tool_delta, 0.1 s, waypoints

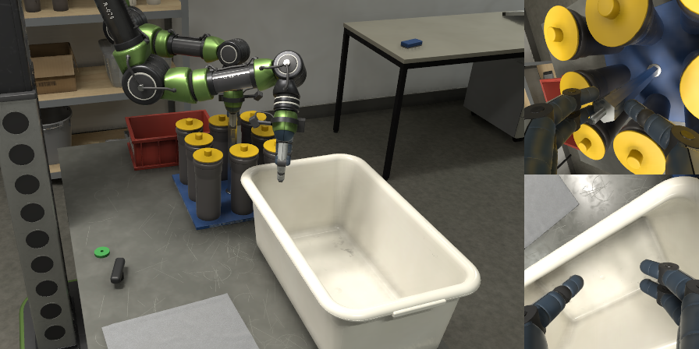R 75 705 1249, -1 100 0, 9 0 100, 61, tips 0 -39 145, 12 39 147, -12 38 146. L -60 765 1639, -2 87 50, 3 50 -87, 27, tips 0 22 145, 12 -22 147, -12 -22 147. Base. Camera 1038, 2 50 86, 100 -4 0

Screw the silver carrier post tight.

R500501500500500500499t500500500i500499500m500500500 L498499501500538566477t500476490i500518494m500519493 B500500500
